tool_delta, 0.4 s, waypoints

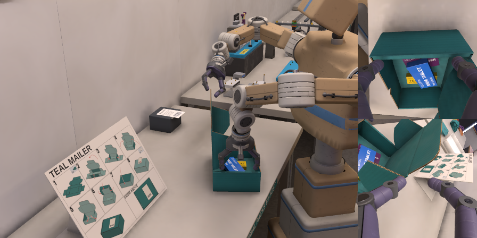R 111 581 1590, -22 42 -88, -74 -66 -13, 30, tips 0 -24 146, 0 23 147. L 184 756 1304, 2 95 31, -100 0 7, 98, tips 0 57 146, 0 -57 147. Base. Camera 1662, -1 40 92, 100 3 0

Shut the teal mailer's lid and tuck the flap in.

R508504525500500500501i500501500 L500498515500500500506t500503500i500497500
